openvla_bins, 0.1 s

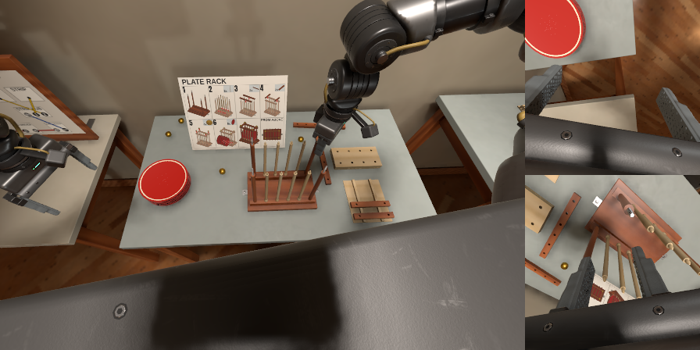R 170 -84 588, 0 48 88, -59 71 -39, 45. L -439 27 486, 0 48 88, -33 83 -45, 110. Base. Head -11 61. Camera 1572, 0 -48 -88

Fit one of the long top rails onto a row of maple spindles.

138 114 136 128 134 140 103 128 128 128 128 128 128 255 128 128 128 128 128
